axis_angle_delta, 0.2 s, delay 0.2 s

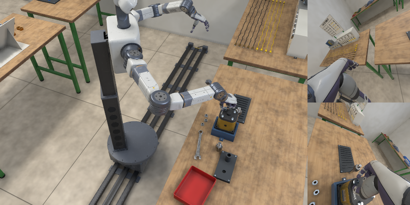R 568 -450 183, 0 0 -100, 96 28 0, 13, tips 15 27 124, 16 67 126, 6 43 72, -10 41 63, -22 40 57. L 590 205 298, 0 0 -100, -100 0 0, 96, tips 15 12 123, 21 -106 124, 4 -106 125, -13 -107 122, -28 -104 102. Base. Camera 9 -1438 1372, 9 68 -73, 99 -17 -3

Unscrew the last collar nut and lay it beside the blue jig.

right position: 0.0 0.0 0.0; rotation: 0.01 0.00 -1.00 39.2; gripper: 1.2; thumb: 0.0 0.0 0.0; index: 0.0 0.0 0.0; middle: 0.0 0.0 0.2; ring: 0.0 0.0 0.2; little: 0.0 0.0 0.2
left position: 0.0 0.0 0.0; rotation: 0.98 -0.15 0.13 0.1
base: 0.0 0.0 0.0
